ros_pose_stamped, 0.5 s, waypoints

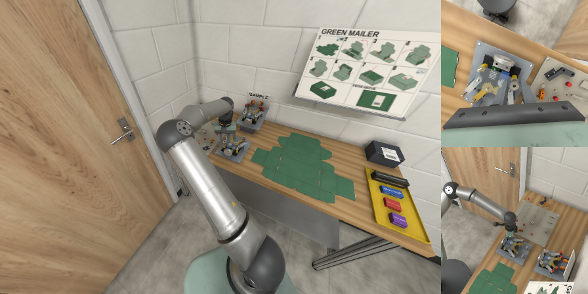R 586 -125 70, 0 0 -100, 38 93 0, 26. Base. Head -21 44. Camera 9 121 628, 67 -26 -69, -36 -93 0
pose: {position: {x: 0.5856, y: -0.1246, z: 0.0704}, orientation: {x: 0.192, y: 0.981, z: 0.001, w: 0.000}}
gripper: {position: 0.0264}
base: {forward: 0.0000, left: 0.0000, turn_left: 0.000}
head: {pan: -0.365, tilt: 0.766}

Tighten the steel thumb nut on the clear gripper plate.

pose: {position: {x: 0.5858, y: -0.1242, z: 0.0702}, orientation: {x: 0.238, y: 0.971, z: 0.001, w: 0.000}}
gripper: {position: 0.0004}
head: {pan: -0.362, tilt: 0.765}
